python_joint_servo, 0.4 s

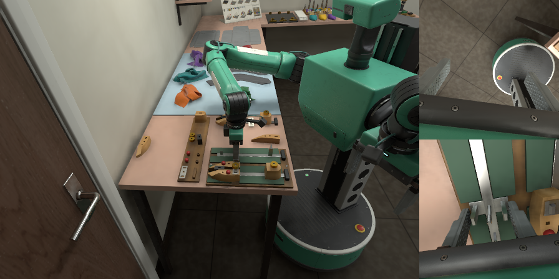R joints 105 24 -99 107 -78 84 -71, 510 -35 860, 0 0 -100, 46 89 0, 54. L joints 149 73 -114 117 120 -112 46, 398 399 1058, 0 0 -100, 0 -100 0, 110. Torso joints 453. Base. Camera 828 599 1492, -25 -74 -63, -93 37 -7
right.servo_j([1.829, 0.426, -1.720, 1.872, -1.361, 1.463, -1.242])
right.gripper.move(0.054)
left.servo_j([2.601, 1.283, -1.994, 2.038, 2.087, -1.951, 0.796])
left.gripper.move(0.110)
torso.move(0.453)
base.move(0.000, 0.000, 0.000)

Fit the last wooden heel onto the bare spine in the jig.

right.servo_j([1.885, 0.455, -1.675, 1.860, -1.294, 1.526, -1.214])
right.gripper.move(0.069)
left.servo_j([2.602, 1.282, -1.994, 2.038, 2.088, -1.951, 0.797])
